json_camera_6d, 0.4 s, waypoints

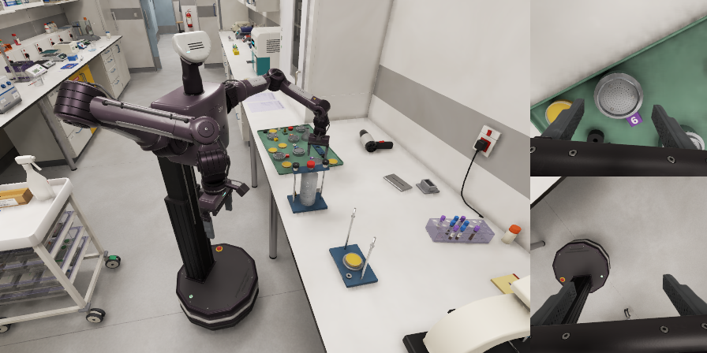R -134 130 816, 1 81 59, -32 56 -76, 110. L 299 -126 1570, 1 81 59, -95 -17 25, 85. Base. Camera 901, -1 -81 -59
{"right": {"position": [-0.134, 0.130, 0.816], "rotation": [0.947, 0.184, -0.264, -0.322, 0.562, -0.762], "gripper": 0.110}, "left": {"position": [0.299, -0.126, 1.570], "rotation": [-0.302, 0.564, -0.769, -0.953, -0.170, 0.250], "gripper": 0.085}, "base": [0.000, 0.000, 0.000]}

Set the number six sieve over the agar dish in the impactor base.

{"right": {"position": [-0.134, 0.130, 0.816], "rotation": [0.947, 0.184, -0.264, -0.322, 0.562, -0.762], "gripper": 0.110}, "left": {"position": [0.299, -0.090, 1.596], "rotation": [-0.302, 0.564, -0.768, -0.953, -0.169, 0.251], "gripper": 0.085}, "base": [0.000, 0.000, 0.000]}
